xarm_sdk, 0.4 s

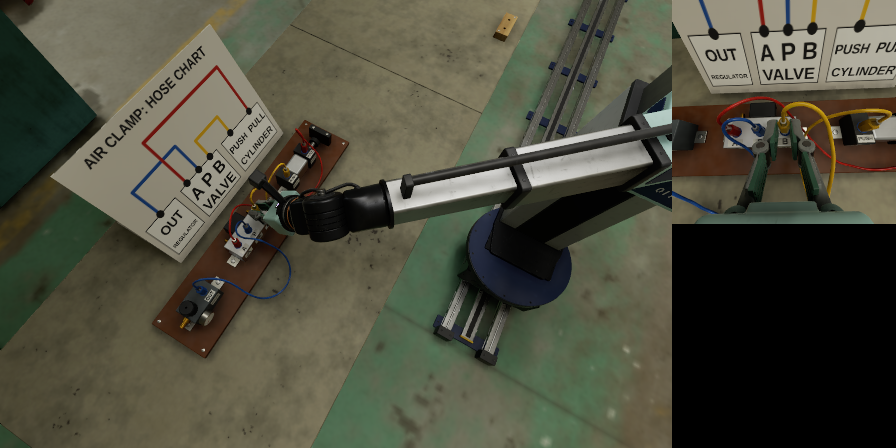R 579 -785 99, 1 -71 -70, -100 0 -1, 15. Base. Camera 773 -520 793, -34 -14 -93, -49 87 4
arm.set_servo_cartesian([579.1, -785.3, 99.1, -178.8, -45.2, -91.0])
arm.set_gripper_position(129)
base.move(0.0, 0.0, 0.0)

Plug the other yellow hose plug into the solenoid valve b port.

arm.set_servo_cartesian([577.8, -785.2, 85.0, -178.5, -45.6, -91.2])
arm.set_gripper_position(0)
